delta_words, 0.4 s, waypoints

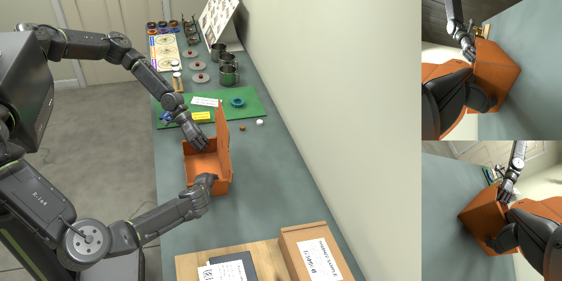R -18 856 661, 37 88 29, -16 -24 96, 5, tips 11 32 102, 17 49 104, 3 50 104, -10 52 102, -24 55 92. L -46 862 863, 57 82 -5, -15 16 98, 4, tips 10 -33 102, 19 -48 104, 3 -50 104, -11 -52 102, -24 -54 92. Base. Camera 889, -1 69 72, 100 2 0

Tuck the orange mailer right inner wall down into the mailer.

R right 3 down 14 away 1 tipnear 3 cw 2 tipright 8 close 5t503510497i500497499m500496498r501495498l501497499 L down 10 near 1 tipright 1 close 4t505478490i498511495m500507497r500502499l501503499 B500500500
